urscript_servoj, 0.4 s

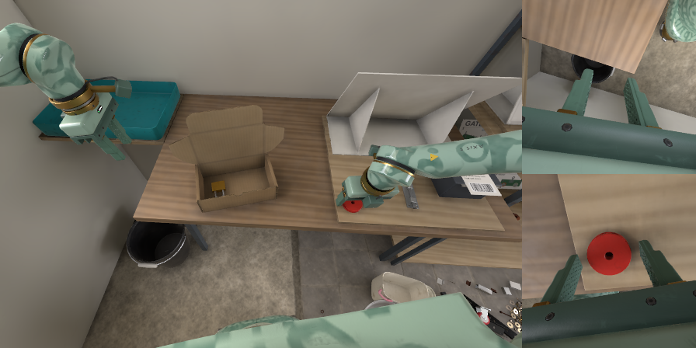R joints 94 61 -126 116 -140 62 -121, 404 -313 34, 17 -2 -99, -11 -99 0, 72. L joints 114 42 -120 88 -95 80 -80, 542 255 199, 1 -10 -100, -99 11 -2, 40. Torso joints 319. Base. Head -9 54. Camera 146 -11 585, 57 -9 -81, -15 -99 0
servoj([1.6377, 1.0655, -2.2056, 2.0308, -2.4483, 1.0859, -2.1154]) # right
rq_move(87) # right
servoj([1.9842, 0.7339, -2.1016, 1.5300, -1.6596, 1.3898, -1.3996]) # left
rq_move(162) # left
set_torso([0.319])
set_base([0.000, 0.000, 0.0000])
set_head([-0.1512, 0.9501])

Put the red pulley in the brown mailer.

servoj([1.6186, 1.0563, -2.2042, 2.0155, -2.4565, 1.0713, -2.1032]) # right
rq_move(157) # right
set_base([0.000, 0.000, -0.0003])
